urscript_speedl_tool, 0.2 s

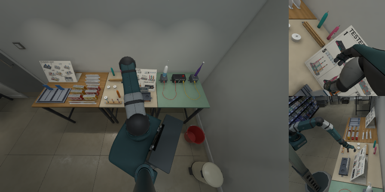R -178 892 761, 0 100 0, -21 0 98, 60, tips 15 9 124, 24 84 125, 6 85 125. Base. Head -64 57. Camera 1098, 0 84 54, 100 0 0

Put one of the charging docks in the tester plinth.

speedl(in_tool([0.000, 0.000, 0.000, 0.00, 0.00, 0.00]), a=5)
rq_move(95)
set_thumb([0.000, 0.000, 0.000])
set_index([0.000, 0.000, 0.000])
set_middle([0.000, 0.000, 0.000])
set_base([0.298, 0.000, 0.00])
set_head([0.00, 0.00])
